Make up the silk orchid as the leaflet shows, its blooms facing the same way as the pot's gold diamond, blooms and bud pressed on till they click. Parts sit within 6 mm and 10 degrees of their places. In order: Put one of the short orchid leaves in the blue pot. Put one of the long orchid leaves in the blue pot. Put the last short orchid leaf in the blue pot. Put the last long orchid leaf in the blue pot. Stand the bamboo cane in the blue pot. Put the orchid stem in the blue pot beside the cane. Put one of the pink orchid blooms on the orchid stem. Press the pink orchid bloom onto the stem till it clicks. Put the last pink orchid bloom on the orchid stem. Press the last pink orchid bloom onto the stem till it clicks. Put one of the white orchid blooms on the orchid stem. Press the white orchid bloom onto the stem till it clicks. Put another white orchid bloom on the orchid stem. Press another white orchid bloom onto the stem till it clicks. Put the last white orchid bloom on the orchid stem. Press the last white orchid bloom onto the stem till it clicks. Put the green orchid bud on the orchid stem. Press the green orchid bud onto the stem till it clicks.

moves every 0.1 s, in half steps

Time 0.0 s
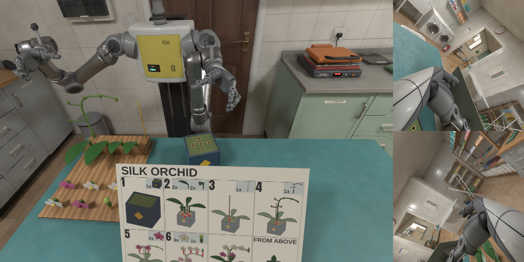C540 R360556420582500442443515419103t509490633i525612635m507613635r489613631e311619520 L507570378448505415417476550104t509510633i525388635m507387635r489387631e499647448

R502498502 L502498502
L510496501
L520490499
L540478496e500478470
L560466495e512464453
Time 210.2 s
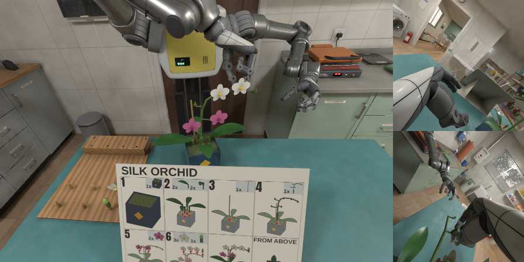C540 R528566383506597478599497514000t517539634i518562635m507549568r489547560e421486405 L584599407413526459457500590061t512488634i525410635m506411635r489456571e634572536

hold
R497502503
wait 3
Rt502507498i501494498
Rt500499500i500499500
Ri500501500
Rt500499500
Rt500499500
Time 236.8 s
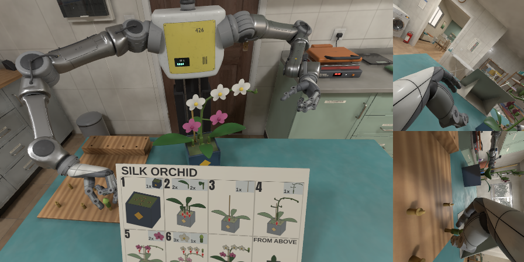C540 R422638334528574439591500542012t515530634i516571635m507547580r489543571e354563423 L584599407413526459457500590061t512488634i525410635m506411635r489456571e634572536

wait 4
R501498502
hold
hold
Ri500499500
Rt500504500i500496500
Ri500495500
Ri500495500
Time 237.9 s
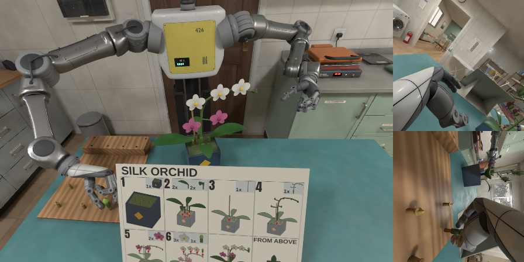C540 R422638334528574439591500542008t516533634i517568636m507547580r489543571e354563422 L584599407413526459457500590061t512488634i525410635m506411635r489456571e634572536

Rt500503500i500495500
Rt501503500i501495500
Ri501495500
Rt500499500i501495500
Rt500501500i500497499
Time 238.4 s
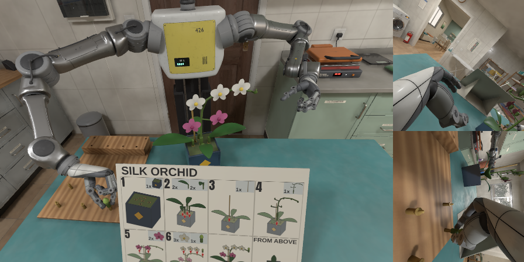C540 R422638334528574439591500542003t516535634i517562636m507547580r489543571e354563422 L584599407413526459457500590061t512488634i525410635m506411635r489456571e634572536

Rt501508498i501493497m500500498r500500499
Rt502514496i502489495m500500496r500500497
Rt501515495i502488495
Rt501514496m500500497r500500497
Rt501514496i502488496m500500497r500500497
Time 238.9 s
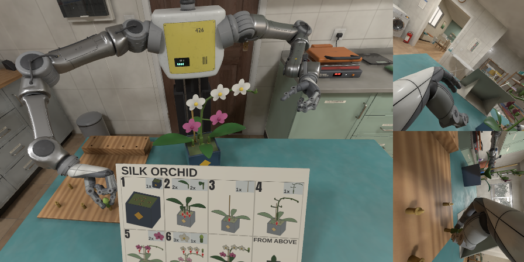C540 R422638334528574439591500542001t516536634i517560635m507548576r489543568e354563422 L584599407413526459457500590061t512488634i525410635m506411635r489456571e634572536

Rt501514496m500500497r500500497
Rt501513496m500500497r500500497
Rt501513496i502487495m500500497r500501497
Rt501513496m500500497r500501497
Rt501513496m500500497r500501497
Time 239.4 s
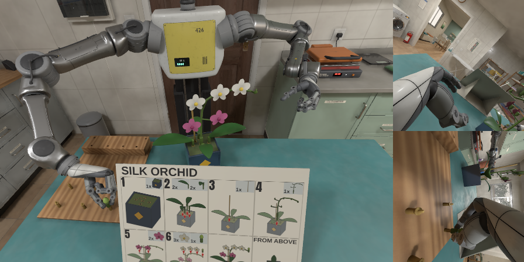C540 R422638334528574439591500542001t516537634i518560635m507548571r489544563e354563422 L584599407413526459457500590061t512488634i525410635m506411635r489456571e634572536

Rt501513496m500500497r500501498
R499488504t501513496m500501497
R499478504t501513496r500502499
R501468504500498500500t501513496
R501466504500494500500t501513496
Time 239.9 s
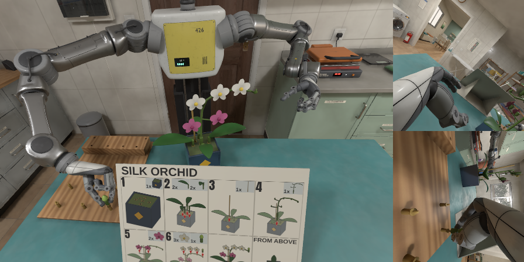C540 R422636334528574439591500542001t516537634i518560635m507549568r489546561e354560423 L584599407413526459457500590061t512488634i525410635m506411635r489456571e634572536

R513456507501484502500t501513496
R526444511503476501500t501513496
R547432515503472501500t501513496
R564424517502472499500t501513496
R577422518502472499500t501513496
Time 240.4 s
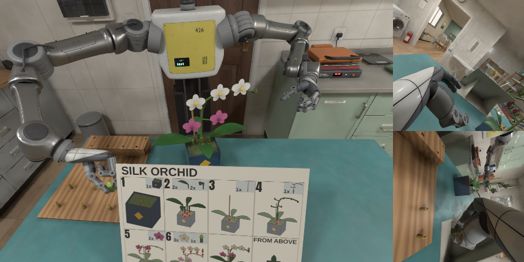C540 R432620337539575446581501559001t516537634i518560635m507549568r489547560e356552419 L584599407413526459457500590061t512488634i525410635m506411635r489456571e634572536

R583424516503474501500t501513496
R585426515503476501500t501514496e537466459
R586428515502476499500t501514496e543464457
R586430515502478499500t501513496
R589434516502478499500t501514496
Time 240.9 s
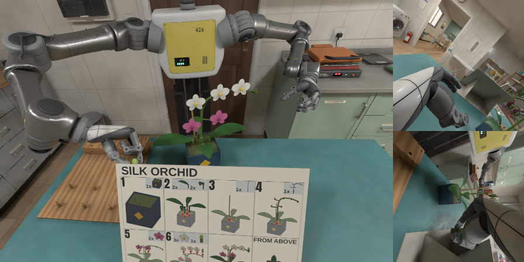C540 R454601341549576457566500575001t516537634i518560635m507549568r489547560e366543409 L584600407413526459457500590061t512488634i525410635m506411635r489456571e634572536

R590434518502480499500t501514496
R590436518502480499500t501514496i502488496
R591438517500480500500t501514495
R592440519500480500500t501513495
R593440521502480499500t501513496i502487495
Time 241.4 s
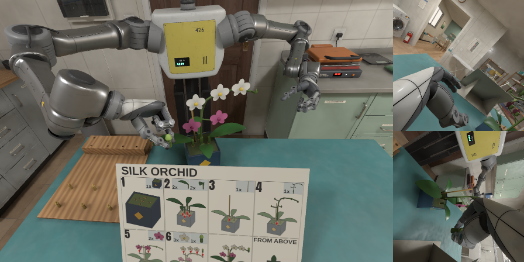C540 R479585346556576467551499586001t516538634i517561636m507549568r489547560e381537398 L584599407413526459457500590061t512488634i525410635m506411635r489456571e634572536

R591442524502480499500t501512496
R592444526500480500500e579470465
R593446527500478500500t501513496
R593448529500478500500
R594450531502478499500t501513496
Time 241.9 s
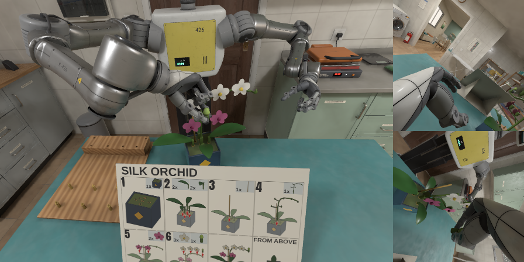C540 R504571353560577480533499594001t516537634i517560635m507549568r489547560e401530389 L584600407413526459457500590061t512488634i525410635m506411635r489456571e634572537

R593452536502478499500t501513496
R592456538500476500500t501513496
R590462545500474500500t501513496
R588466552502474499500t501513496
R579476559502472499500t501513496
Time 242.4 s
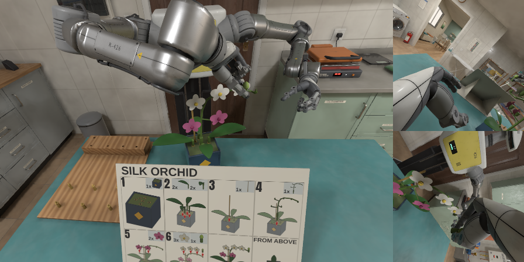C540 R529560363563578495512497599001t516537634i517560635m507549568r489547560e426526385 L584600407413526459457500590061t512488634i525410635m506411635r489456571e634572537

R570486564500470500500t501513496
R553500567500470500500t501513496e572496502
R534514567503472501500t501513496
R513526561503474501500t501513496
R500532552502476499500t501513496
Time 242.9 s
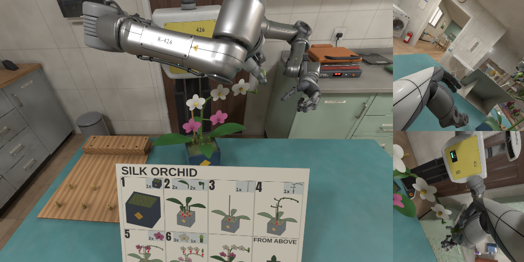C540 R542562380561578513485496599001t516537634i517560635m507549568r489547560e441526385 L584600408413526459457500590061t512488634i525410635m506411635r489456571e633573537

R492528536500482500500t501513496
R491518519500488500500t501513496
R494508508t501513496
R497502505t501513496
R497500503500498500500t501513496
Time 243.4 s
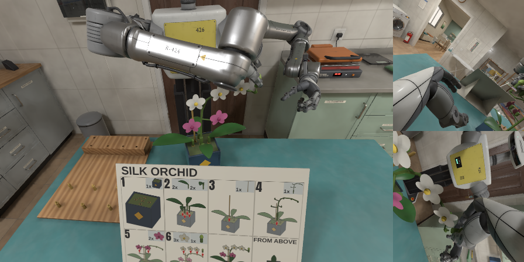C540 R541567385560578518476495597001t516537634i517560635m507549568r489547560e442529385 L584599407413526459457500590061t512488634i525410635m506411635r489456571e634573537

Rt501513496
Rt501513496
Rt501513496
Rt501513496
Rt501513496
R495498504t501513496
Rt501513496
Rt501513496
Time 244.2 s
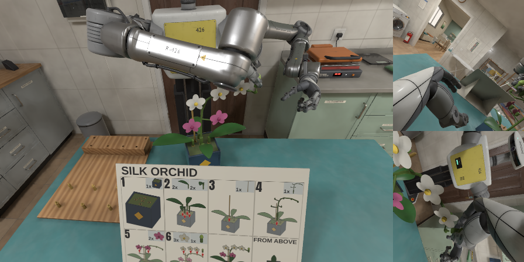C540 R541567386560578519475495597001t516537634i517560635m507549568r489547560e442529385 L584599407413526459457500590061t512488634i525410635m506411635r489456571e634573537

Rt501513496
Rt501513496
R499498503t501513496
R501500504497500503500t501513496
R502502506t501513496
R502504506496500501500t501513496
R499506504t501513496
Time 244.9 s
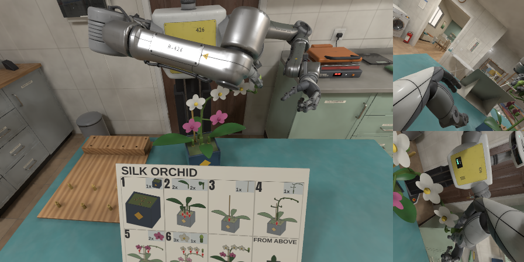C540 R541568386558579518475497597001t516537634i517560635m507549568r489547560e443528385 L584600407413526459457500590061t512488634i525410635m506411635r489456571e634573537

R499502503498500501500t501513496
R497500503t501513496
Rt501513496
Rt501513496
Rt501513496
R499500503497500499500t501513496
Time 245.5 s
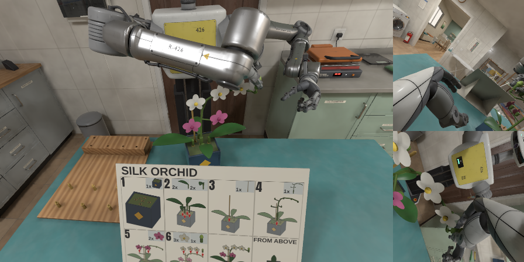C540 R541568386558580517475497597001t516537634i517560635m507549568r489547560e443528385 L584599407413526459457500590061t512488634i525410635m506411635r489456571e634573537

R499502503t501513496
R497504503t501513496
R497506503t501513496
R497506503t501513496
R497506503t501513496
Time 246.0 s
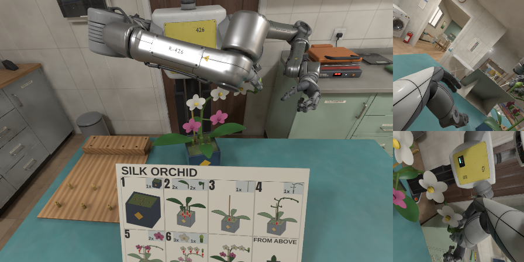C540 R541570386559579516475498597001t516537634i517560635m507549568r489547560e443529385 L584600407413526459457500590061t512488634i525410635m506411635r489456571e634573537

R497506503t501513496
R497504503t501513496
Rt500513496
Rt500513496
Rt501511497i502489496
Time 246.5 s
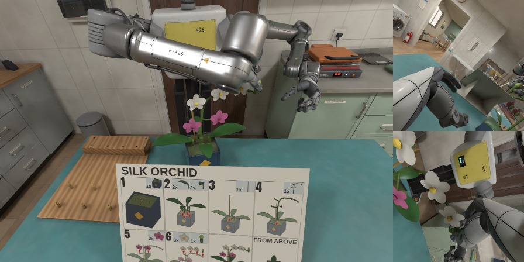C540 R541571386559579516475498597001t516537634i517560635m507549568r489547560e443529385 L584600407413526459457500590061t512488634i525410635m506411635r489456571e634573537

Rt500507498i501493498
Rt500504499i501496499
Rt500501500i500499500
Rt500500499i500500499
Rt500500499
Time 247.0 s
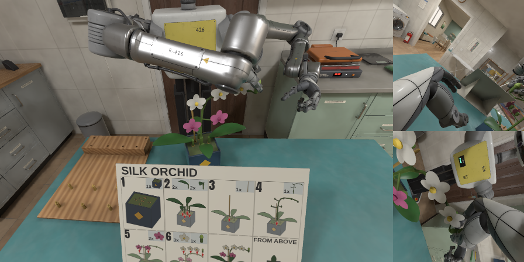C540 R541571386559579516475498597003t516535634i517562635m507549568r489547560e443529385 L584599407413526459457500590061t512488634i525410635m506411635r489456571e634573537

Rt500500499i500501500
Rt500499500i500501500
Rt499496500i499504500
Rt499493501i499509500m500501503r500498504
Rm500498507r500497507
